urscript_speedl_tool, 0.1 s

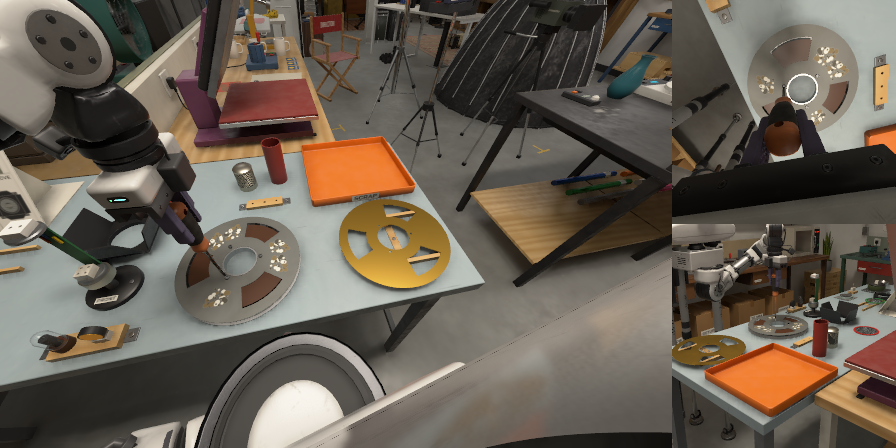R -227 262 221, 0 100 0, -13 0 99, 31. Base. Camera 453, 0 76 65, 100 0 0

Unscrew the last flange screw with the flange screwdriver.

speedl(in_tool([0.003, -0.005, -0.003, -0.01, 0.03, 2.02]), a=5)
rq_move(205)
set_base([0.000, 0.000, 0.00])
